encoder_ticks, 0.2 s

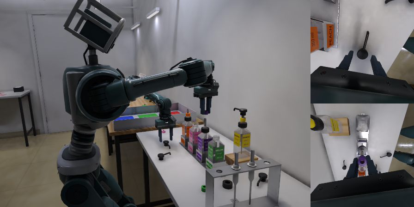R joints 103 16 -98 75 -76 89 133, 522 -55 251, -1 0 -100, -97 -24 0, 24. L joints 80 47 -106 111 -106 72 -21, 398 190 41, 1 0 -100, -100 -1 -1, 53. Torso joints 396. Base. Camera 20 -1010 524, 25 94 -21, 96 -27 -4
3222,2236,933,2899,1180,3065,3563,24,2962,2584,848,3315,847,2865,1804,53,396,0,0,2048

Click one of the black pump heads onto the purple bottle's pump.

3206,2240,924,2909,1167,3046,3568,0,2932,2573,837,3293,819,2839,1806,13,396,0,0,2048
